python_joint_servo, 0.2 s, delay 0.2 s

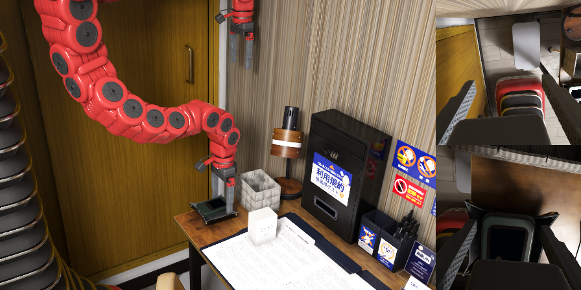R joints -21 3 20 19 39 -29 12, 489 -203 41, 0 0 -100, 0 -100 0, 76. L joints 11 31 -15 2 2 -34 20, 706 52 386, 0 0 -100, 0 -100 0, 80. Torso joints 845. Camera -80 -1145 810, 45 77 -46, 87 -50 1
right.servo_j([-0.370, 0.053, 0.344, 0.333, 0.679, -0.514, 0.217])
right.gripper.move(0.076)
left.servo_j([0.200, 0.546, -0.268, 0.034, 0.035, -0.589, 0.341])
left.gripper.move(0.080)
torso.move(0.845)

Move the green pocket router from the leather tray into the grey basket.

right.servo_j([-0.370, 0.053, 0.344, 0.332, 0.680, -0.514, 0.216])
right.gripper.move(0.050)
left.servo_j([0.199, 0.547, -0.267, 0.034, 0.036, -0.589, 0.340])
